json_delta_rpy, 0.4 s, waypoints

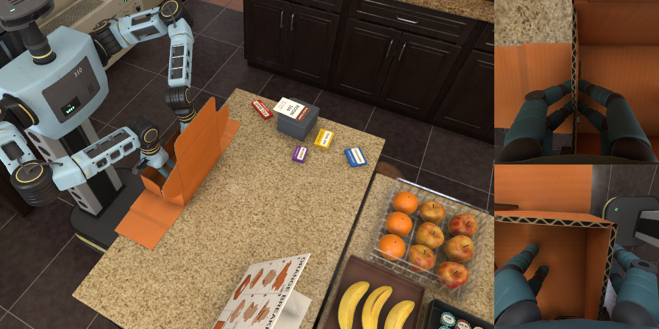R 452 -53 885, 2 1 -100, -100 1 -1, 98, tips 19 -61 130, 19 53 131, -19 53 131, -19 -53 131. L 511 114 892, 22 4 -97, 1 -100 -4, 0, tips 19 7 130, 19 -7 129, -19 -7 130, -19 7 130. Base. Camera 1046 -546 1883, -28 53 -80, 89 46 -1

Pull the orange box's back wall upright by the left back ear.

{"right": {"position": {"x": -11.8, "y": -2.7, "z": 62.9}, "rotation": {"roll": -0.3, "pitch": 0.7, "yaw": 0.0}, "grip": 0.83, "thumb": {"thumb_x": 0.0, "thumb_y": 6.2, "thumb_z": 1.4}, "index": {"index_x": 0.0, "index_y": 1.2, "index_z": -0.4}, "middle": {"middle_x": 0.0, "middle_y": 1.2, "middle_z": -0.2}, "ring": {"ring_x": 0.0, "ring_y": -2.1, "ring_z": -0.2}}, "left": {"position": {"x": -1.5, "y": -0.5, "z": -9.0}, "rotation": {"roll": 10.2, "pitch": -0.6, "yaw": -0.1}, "thumb": {"thumb_x": -1.0, "thumb_y": -5.8, "thumb_z": -1.2}, "index": {"index_x": 0.0, "index_y": 8.7, "index_z": -2.3}, "middle": {"middle_x": 0.0, "middle_y": 7.9, "middle_z": -4.7}, "ring": {"ring_x": 0.0, "ring_y": -7.0, "ring_z": -2.7}}, "base": {"forward": 0.1, "left": 0.0, "turn_left": 0.0}}
